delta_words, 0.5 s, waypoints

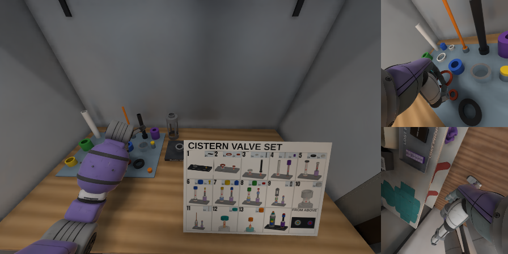R 115 661 -46, -96 13 26, 17 97 15, 96, tips 15 -12 123, 21 106 124, 4 106 125, -13 107 122. L -308 460 390, -1 100 0, 83 0 -56, 0, tips 18 -37 106, 19 -53 108, 6 -44 67, -10 -42 60. Base. Head 9 37. Camera 1338, 0 61 79, 100 0 0

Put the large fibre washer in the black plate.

R right 0t500500500i500500500m500500500r500500500 L right 152 up 17 away 31 cw 35 tipright 1 open 1t501498499i500502499m500500500r500500500 B500500500
